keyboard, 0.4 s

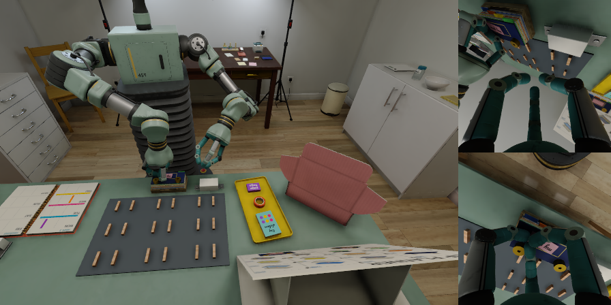R -252 586 556, -11 99 0, 99 11 -2, 6, tips 0 -17 132, 7 -4 121, -7 -4 121. L -85 508 548, -47 60 -64, 64 74 22, 18, tips 0 17 146, 15 -9 146, -15 -9 147. Base. Camera 627, 1 64 77, 100 -1 0

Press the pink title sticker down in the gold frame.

R> d4 f3 l1 L> x1
